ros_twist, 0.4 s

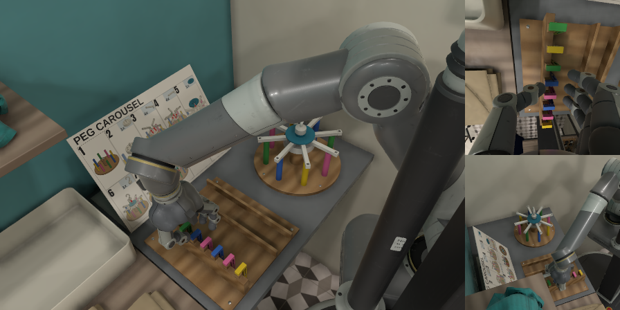R 45 541 102, 10 -5 -99, 89 -45 11, 37, tips 0 -6 173, 30 56 178, 0 54 178, -30 56 178. Base. Camera -388 292 847, 68 20 -71, 24 -97 -4

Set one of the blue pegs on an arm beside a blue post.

twist: {linear: {x: -0.001, y: -0.001, z: -0.044}, angular: {x: 0.03, y: 0.00, z: 0.00}}
gripper: {position: 0.037}
thumb: {thumb_x: 0.000, thumb_y: 0.000, thumb_z: 0.000}
index: {index_x: 0.000, index_y: 0.000, index_z: 0.000}
middle: {middle_x: 0.000, middle_y: 0.000, middle_z: 0.000}
ring: {ring_x: 0.000, ring_y: 0.000, ring_z: 0.000}
cmd_vel: {linear: {x: 0.000, y: 0.000}, angular: {z: 0.000}}
